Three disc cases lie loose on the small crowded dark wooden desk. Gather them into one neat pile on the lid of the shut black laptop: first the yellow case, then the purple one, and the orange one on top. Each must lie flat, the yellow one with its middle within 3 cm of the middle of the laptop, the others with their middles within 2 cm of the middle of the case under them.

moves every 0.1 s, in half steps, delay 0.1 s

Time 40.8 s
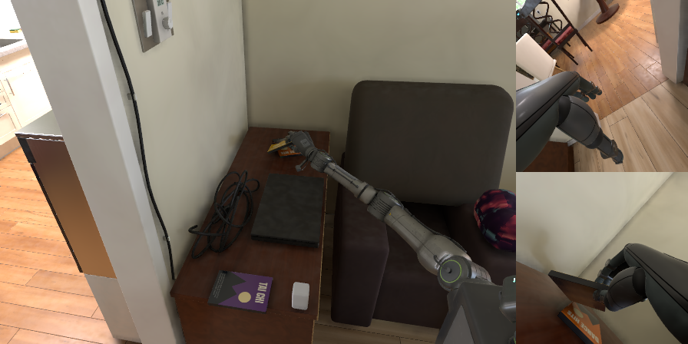C534 R533715633470553580464417542008t518543648i526568648m508570648r488551566l474549560e620728523 L459770322500600500598500480114t518513647i525376648m505375649r485375645l467377622e532777282

hold
Ri499481492m499485493
hold
hold
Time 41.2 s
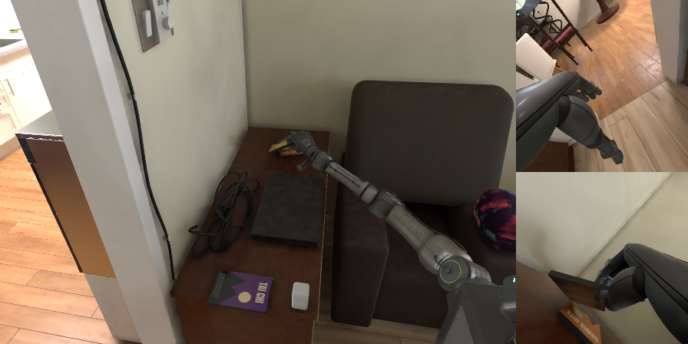C534 R534715633470553580464417542008t518543648i527568648m508570648r488551566l474549560e622728523 L458771322500600500598500480114t518513647i525376648m505375649r485375645l467377622e532777282

hold
Rt503539481i495483493
R501498497
hold
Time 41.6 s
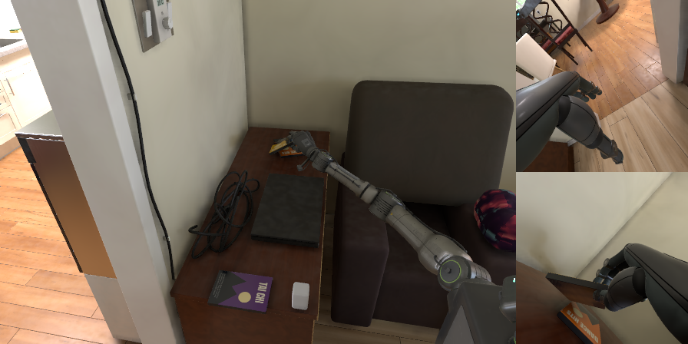C534 R534715633470553580464417542008t518543648i529568648m509570648r488551566l474549560e622728523 L459770322500600500598500480114t518513647i525376648m505375649r485375645l467377622e532777282

hold
hold
R499498506
R496498515
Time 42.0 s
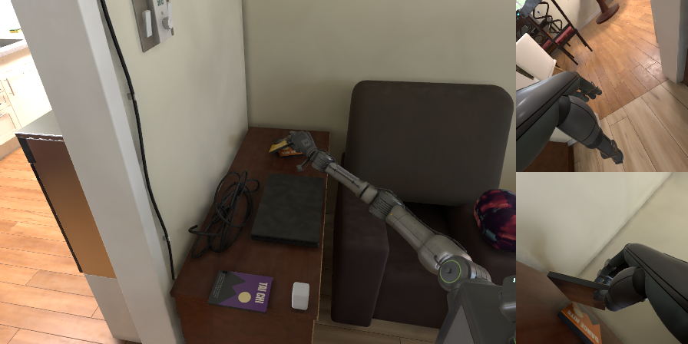C534 R534715633470553580464417542008t517544648i527568648m508570648r488551566l474549560e621728523 L459770322500600500598500480114t518513647i525376648m505375649r485375645l467377622e532777282

R491500528
R488500535
R489500534
R493498525
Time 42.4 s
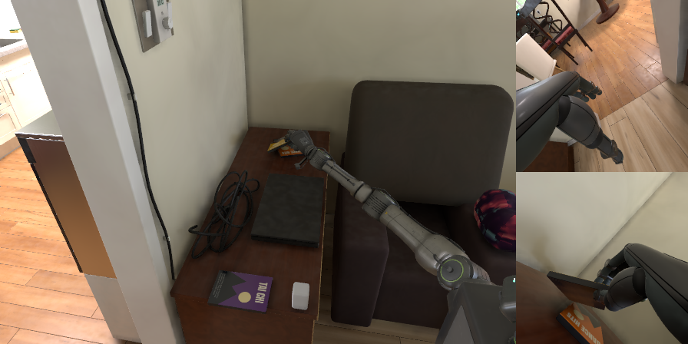C534 R532716638470553579464417542008t517544648i527568648m508570648r488551566l474549560e614726522 L458770322500600500598500480114t518513647i525376648m505375649r485375645l467377622e532777282

R504496512497502499500
R516490506
R531486503494504499500
R542482500493506500500
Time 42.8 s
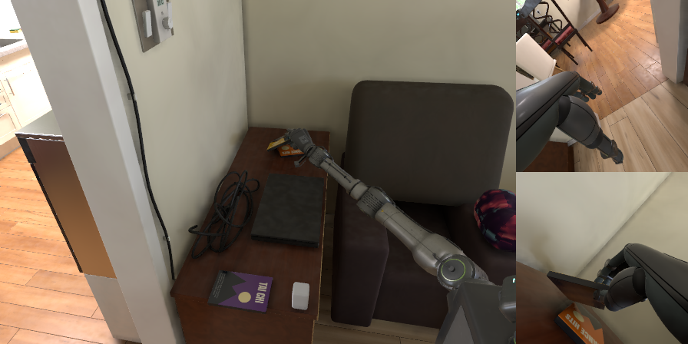C534 R533716641470554579464417543008t517544648i527568648m508570648r488551566l474549560e608722520 L458771322500600500598500480114t518513647i525376648m505375649r485375645l467377622e532777282

R548480499492508498500
R551480496490508500500
R553478492489508498500
R554480490487508499500
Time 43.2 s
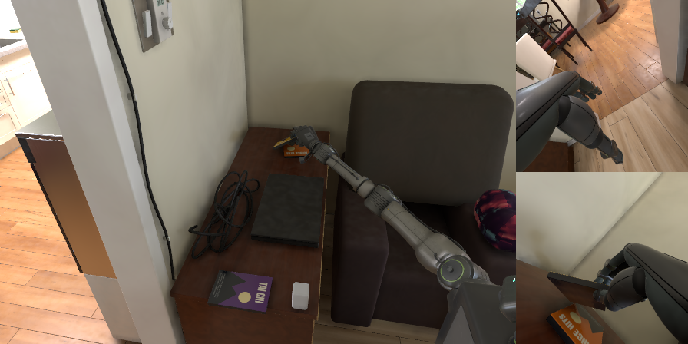C534 R541713641474558577466420549008t517544648i527568648m508570648r488551566l474549560e616721522 L459770322500600500598500480114t518513647i525376648m505375649r485375645l467377622e532777282

R551478486487508499500t505539481
R552480484488508501500
R550480480488508501500
R549482476490508500500
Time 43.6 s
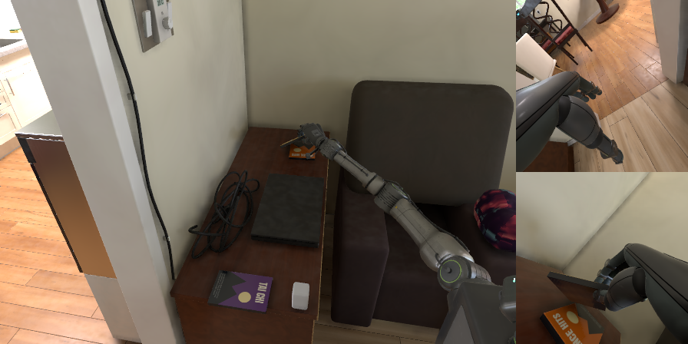C534 R550710639477563574468423556008t518544648i527568648m508570648r488551566l474549560e626720525 L458770322500600500598500480114t518513647i525376648m505375649r485375645l467377622e532777282

R545482474491508501500
R542486473491508501500
R535488476493508500500
R525490480494506499500
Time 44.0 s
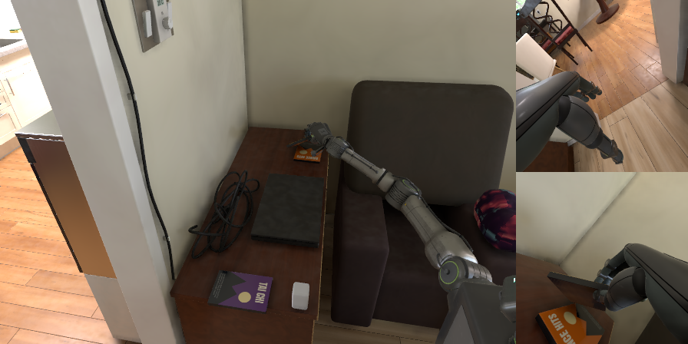C534 R557708635480567572472426561008t518544648i527568648m508570648r488551566l474549560e637716526 L459770322500600500598500480114t518513647i525376648m505375649r485375645l467377622e532777282

hold
hold
hold
hold
hold
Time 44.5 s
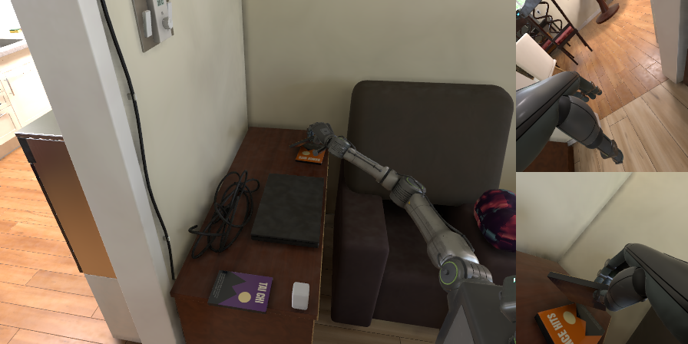C534 R559708633482568571473427563008t518544648i527568648m508570648r488551566l474549560e641714526 L459770322500600500598500480114t518513647i525376648m505375649r485375645l467377622e532777282

hold
R509496496498502501500
R516494491
R528494488498504501500
R536492485497506502500
R540492480497506502500
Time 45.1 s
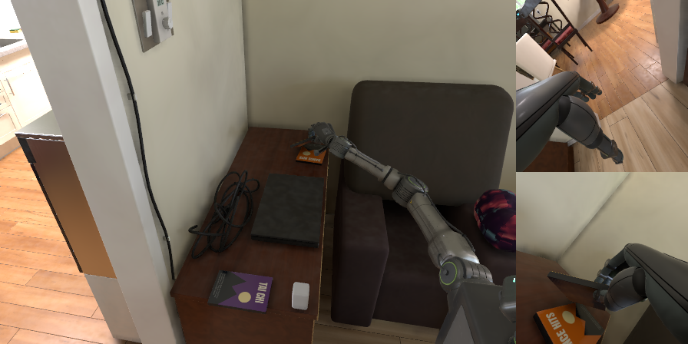C534 R561707633482568571474427564008t518544648i527568648m508570648r488551566l474549560e644712526 L458770322500600500598500480114t518513647i525376648m505375649r485375645l467377622e532777282

R538492478497506502500
R532494480497506499500
R524494486497504499500
R512490496498504501500
